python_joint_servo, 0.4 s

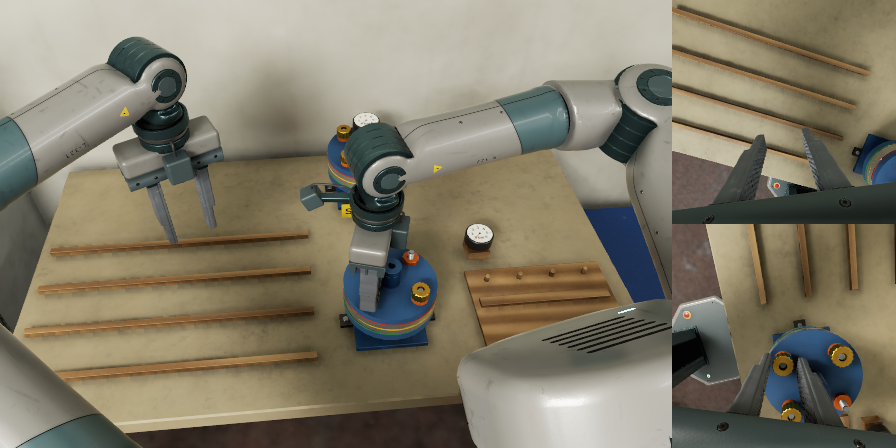R joints 104 12 -92 110 -77 86 -151, 477 42 983, 0 0 -100, 93 -37 0, 35. L joints 115 49 -100 101 -72 96 -107, 586 297 1062, 0 0 -100, 36 -93 0, 50. Torso joints 639. Camera -33 176 1688, 68 -11 -73, -17 -99 -1
right.servo_j([1.821, 0.213, -1.606, 1.920, -1.338, 1.501, -2.642])
right.gripper.move(0.035)
left.servo_j([2.010, 0.850, -1.744, 1.766, -1.260, 1.669, -1.870])
left.gripper.move(0.050)
torso.move(0.639)

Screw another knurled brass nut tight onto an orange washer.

right.servo_j([1.800, 0.212, -1.583, 1.921, -1.354, 1.526, -2.891])
right.gripper.move(0.014)
left.servo_j([2.010, 0.849, -1.745, 1.765, -1.260, 1.668, -1.871])
